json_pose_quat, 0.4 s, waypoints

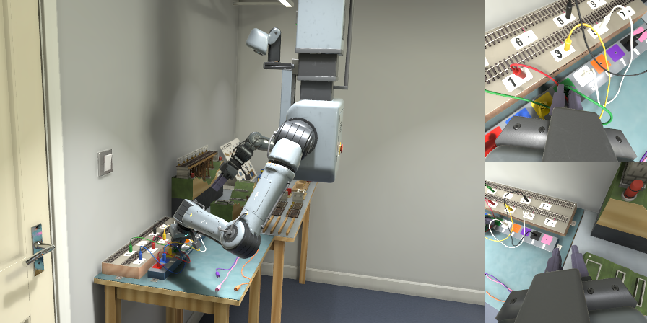R 474 -331 195, 56 33 -76, 51 -86 0, 22. L 501 67 55, 44 -43 -79, -70 -71 0, 10. Base. Camera -160 1652 735, 24 -95 -20, -97 -25 3
{"right": {"position": [0.474, -0.331, 0.195], "rotation": [0.092, -0.906, -0.247, -0.332], "gripper": 0.022}, "left": {"position": [0.501, 0.067, 0.055], "rotation": [0.123, 0.875, -0.360, 0.301], "gripper": 0.010}, "base": [0.000, 0.000, 0.000]}

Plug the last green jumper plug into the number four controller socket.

{"right": {"position": [0.473, -0.331, 0.194]}, "left": {"position": [0.495, 0.071, 0.037], "rotation": [0.115, 0.879, -0.362, 0.290], "gripper": 0.000}}
